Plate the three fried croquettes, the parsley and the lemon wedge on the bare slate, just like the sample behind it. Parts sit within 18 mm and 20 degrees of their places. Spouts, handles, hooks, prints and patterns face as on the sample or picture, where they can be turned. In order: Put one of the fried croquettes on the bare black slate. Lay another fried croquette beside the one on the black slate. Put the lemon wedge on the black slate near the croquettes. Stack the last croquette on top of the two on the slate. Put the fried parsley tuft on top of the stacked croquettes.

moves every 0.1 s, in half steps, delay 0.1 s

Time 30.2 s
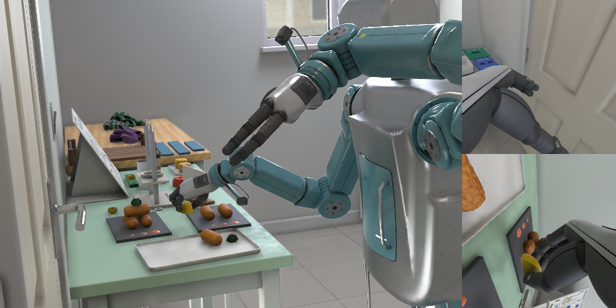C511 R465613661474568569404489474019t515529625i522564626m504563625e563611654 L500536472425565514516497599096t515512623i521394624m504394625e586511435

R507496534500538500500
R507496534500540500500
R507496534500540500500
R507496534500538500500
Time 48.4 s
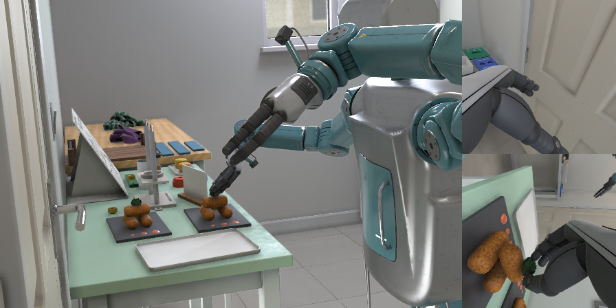C511 R485608681431568475524489404026t515526624i521566626m504567625e574577690 L500536472425565514516497599096t515512623i521394624m504394625e586511435

hold
hold
R500502500t501503500
Rt500501500i500499500
Rt500499500i500501500m500501500
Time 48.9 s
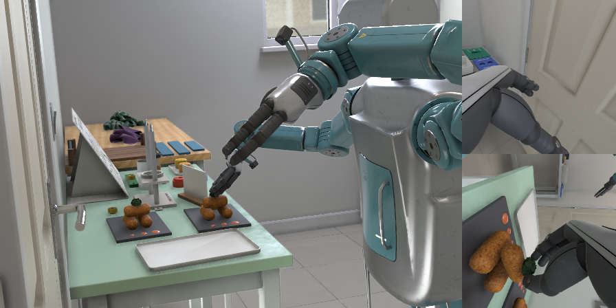C511 R485609681431568475524489404026t515525624i521567626m504567625e574577690 L500536472425565514516497599096t515512623i521394624m504394625e586511435

Rt500499500i500501500m500502500
Rt500498500i500502500m500503500
Rt500497500i500503500m500503500
R500490500t500494500i500507500m500506500
R502478499t500490500i500511499m500510500
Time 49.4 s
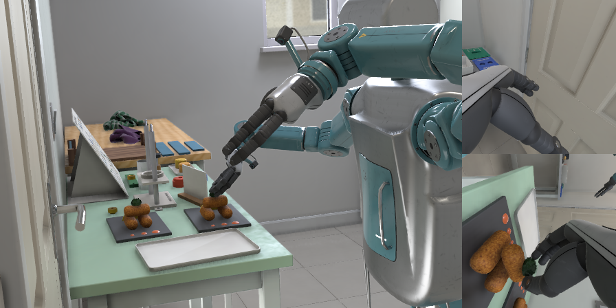C511 R485608681431569475524489404034t515522624i521571626m504571625e574577690 L500536472425565514516497599096t515512623i521394624m504394625e586511435

R505460502t500493500
R511448508
R521444517i500501500
R533448522t501499500
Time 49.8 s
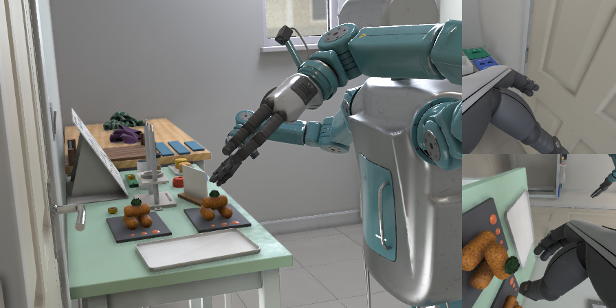C511 R487598683431569475524489403050t514515624i521580625m504579625e575574692 L500536472425565514516497599096t515512623i521394624m504394625e586511435

R540452528e525488506
R544458532e524490504
R548464535e525494501
R550470536
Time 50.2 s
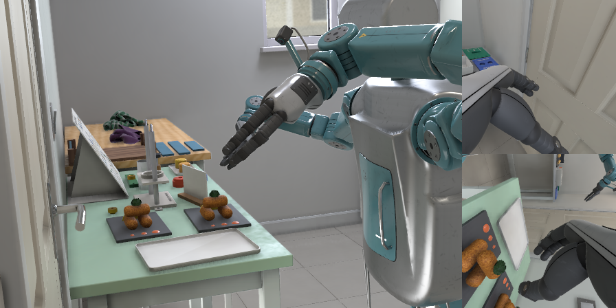C511 R497589690431568476524489403050t515514624i521579625m504579625e580572693 L500536472425565514516497599096t515512623i521394624m504394625e586511435

R549474534
R544478532
R532484525
R520490515
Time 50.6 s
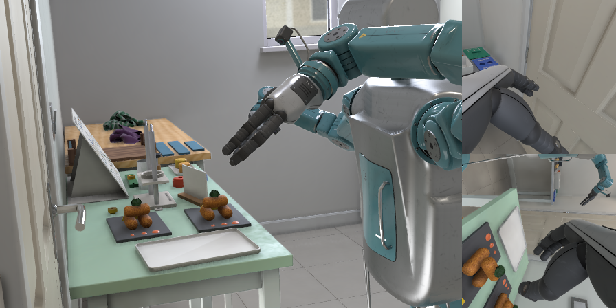C511 R506584696431568475524489404050t515514624i521579625m504579625e583572693 L500536472425565514516497599096t515512623i521394624m504394625e586511435

R510496506
hold
hold
hold
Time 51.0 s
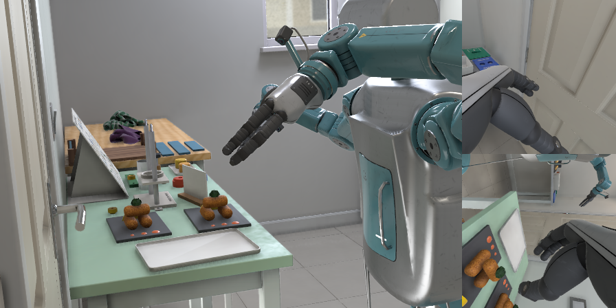C511 R507583697431568475524489404050t515514624i521579625m504579625e584572693 L500536472425565514516497599096t515512623i521394624m504394625e586511435

hold
hold
hold
hold
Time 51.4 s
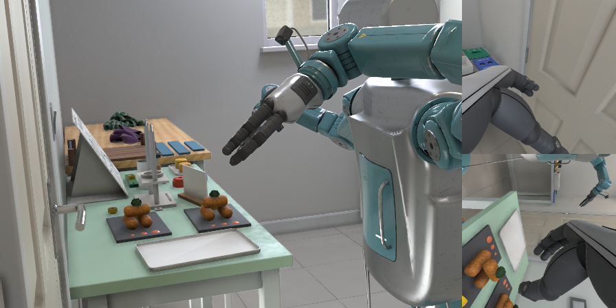C511 R507583697431569475524489404050t515514624i521579625m504579625e584572693 L500536472425565514516497599096t515512623i521394624m504394625e586511435

hold
hold
hold
hold
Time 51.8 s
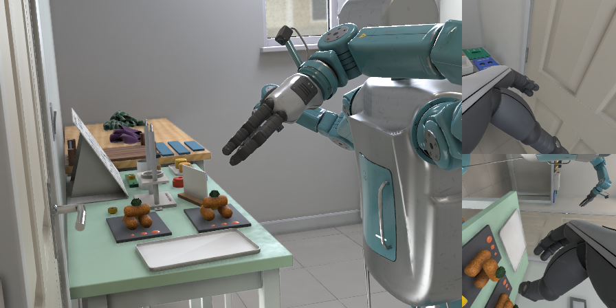C511 R507583697431569475524489404050t515514624i521579625m504579625e584572693 L500536472425565514516497599096t515512623i521394624m504394625e586511435

done
